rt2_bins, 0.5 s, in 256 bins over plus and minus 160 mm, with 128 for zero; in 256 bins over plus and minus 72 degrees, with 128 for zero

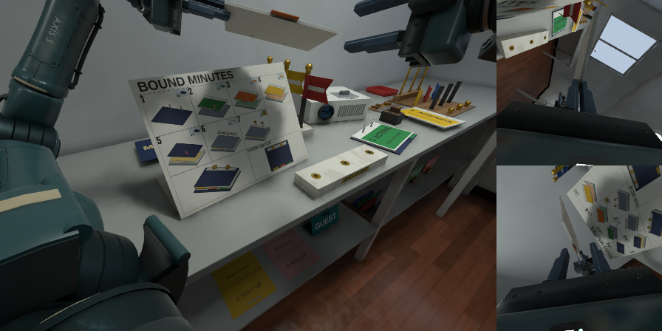R 466 189 351, 22 95 -21, -40 -11 -91, 40. L 409 420 377, 81 -54 -24, 32 7 94, 5. Base. Head 43 34. Camera 94 61 352, 60 57 -56, 69 -73 0

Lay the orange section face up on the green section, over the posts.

0 130 142 124 128 128 128 163 132 73 106 130 137 143 255 128 128 128 128 128
